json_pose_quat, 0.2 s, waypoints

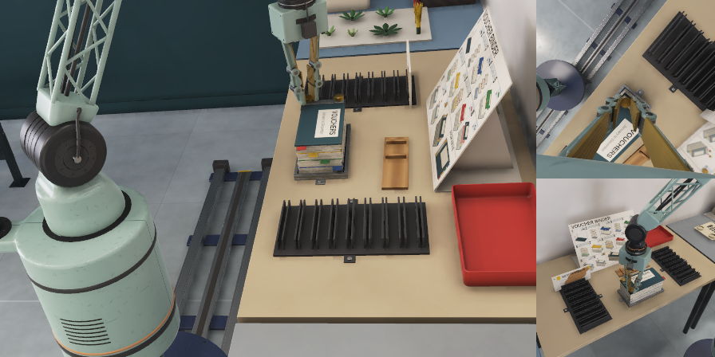R 459 -455 126, 0 0 -100, 54 -84 -1, 23. Camera -1107 -678 942, 81 19 -56, 13 -98 -13
{"arm": {"position": [0.459, -0.455, 0.126], "rotation": [0.002, -0.959, -0.282, 0.001], "gripper": 0.023}}

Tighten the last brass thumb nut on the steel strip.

{"arm": {"rotation": [0.001, -0.995, -0.103, -0.001], "gripper": 0.000}}
